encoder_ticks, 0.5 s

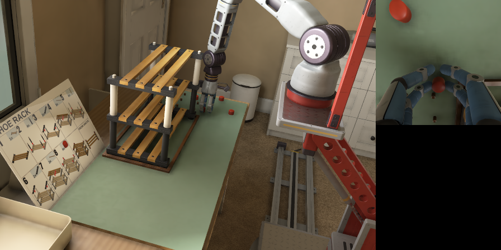R joints 34 63 110 1 7 -125, 572 -270 40, 0 0 -100, 0 100 0, 8, tips 19 -13 145, 18 11 144, -18 19 146, -18 -19 147. Torso joints 573. Base. Camera 331 1356 855, 17 -86 -49, -96 -25 11
2435,2768,3295,2060,2127,625,8,19,-13,145,18,11,144,-18,19,146,-18,-19,147,573,0,0,2048

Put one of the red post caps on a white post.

2434,2639,3351,2048,2205,644,0,19,-4,141,18,-1,139,-18,-3,137,-18,3,137,573,0,0,2048
